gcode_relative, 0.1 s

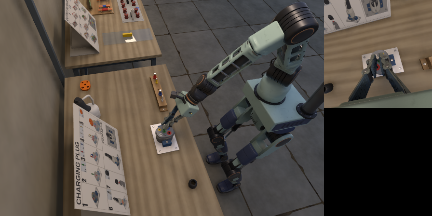R 551 18 122, 55 1 -83, 3 -100 1, 10. Base. Camera 745 565 999, -18 -58 -79, -97 24 4

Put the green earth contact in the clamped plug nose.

G91 G1 X-0.1 Y0.6 Z-4.5 A0.0 B0.0 C0.0 S0.0
